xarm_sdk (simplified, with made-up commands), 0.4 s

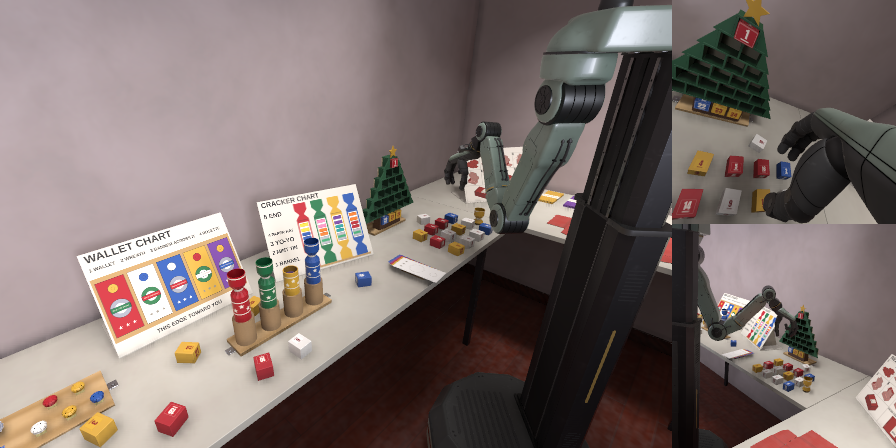R 204 -506 257, 1 1 -100, 40 -92 0, 60, tips 19 16 148, 31 95 150, 8 96 150, -13 48 80. Base. Camera 521 952 727, 12 -90 -42, -99 -12 -2
arm.set_servo_cartesian([204.4, -506.4, 257.1, -179.8, -0.5, 23.3])
arm.set_gripper_position(443)
arm.move_thumb(19.1, 16.4, 148.3)
arm.move_index(31.0, 95.3, 149.9)
arm.move_middle(7.7, 95.9, 149.6)
arm.move_ring(-13.4, 48.4, 79.6)
base.move(0.0, 0.0, 0.0)

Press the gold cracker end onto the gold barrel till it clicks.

arm.set_servo_cartesian([135.9, -578.0, 232.4, -180.1, -0.2, 15.4])
arm.set_gripper_position(449)
arm.move_thumb(19.0, 16.3, 148.3)
arm.move_index(30.9, 95.5, 149.9)
arm.move_ring(-13.5, 48.4, 79.7)
